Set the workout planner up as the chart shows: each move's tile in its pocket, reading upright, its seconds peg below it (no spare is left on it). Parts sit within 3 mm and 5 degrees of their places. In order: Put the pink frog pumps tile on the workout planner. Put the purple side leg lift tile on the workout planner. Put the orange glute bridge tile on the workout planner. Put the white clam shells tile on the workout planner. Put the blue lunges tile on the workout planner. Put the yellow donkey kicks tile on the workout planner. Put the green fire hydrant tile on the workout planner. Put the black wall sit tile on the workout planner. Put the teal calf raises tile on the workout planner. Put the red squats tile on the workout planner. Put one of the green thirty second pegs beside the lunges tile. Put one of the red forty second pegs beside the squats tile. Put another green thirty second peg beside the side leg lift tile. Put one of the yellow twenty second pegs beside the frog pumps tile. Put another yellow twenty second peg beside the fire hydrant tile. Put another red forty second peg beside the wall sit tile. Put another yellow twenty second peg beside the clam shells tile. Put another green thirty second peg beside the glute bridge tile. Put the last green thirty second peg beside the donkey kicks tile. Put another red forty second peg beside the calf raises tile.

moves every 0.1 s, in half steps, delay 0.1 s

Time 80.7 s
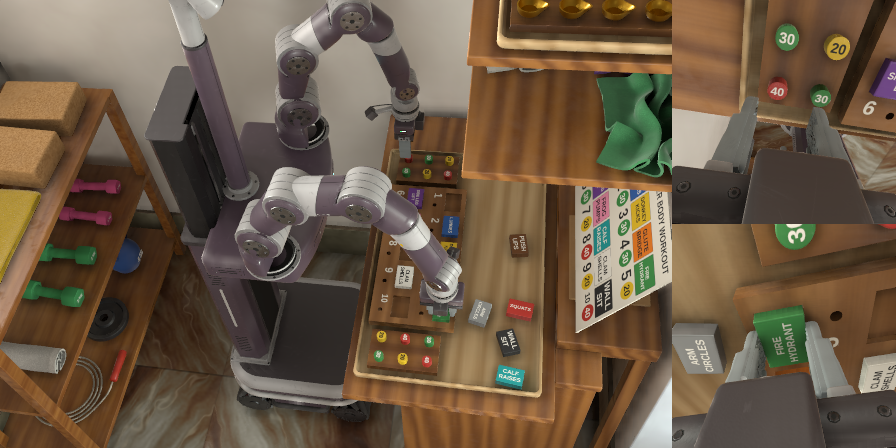C554 R522907473503599517402500517054e484792474 L509895590500600500482500402047e481774588

R500498500
R500494500
R498488501
R500480500
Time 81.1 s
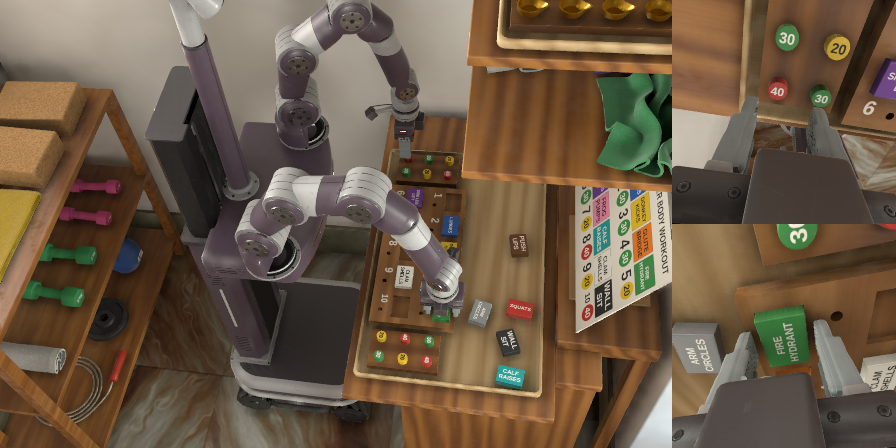C554 R522906473503599517402500517054e484792475 L509895590500600500482500402047e481774588

R505472496499498498500
R521476484494494500500
R543488470490488501500
R564498460487482503500
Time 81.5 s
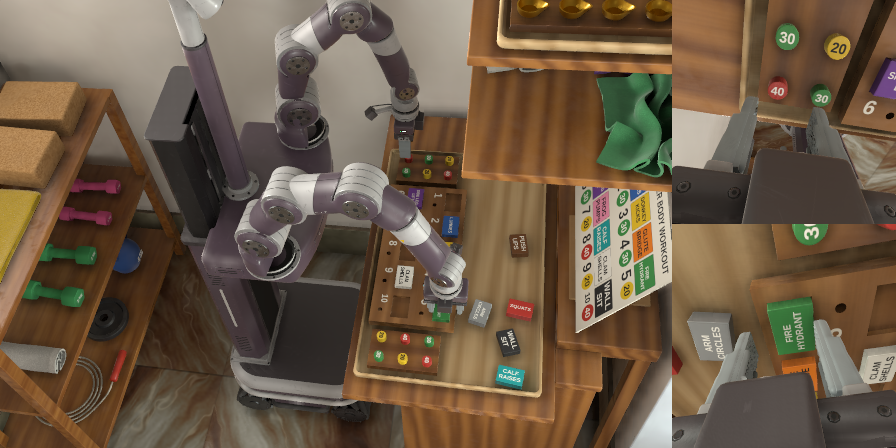C554 R527902470502599513401500513054e484791475 L509895591500600500482500402047e481774588

R580500452484478503500
R586500446482476500500
R587500445480476499500
R583500449482476497500
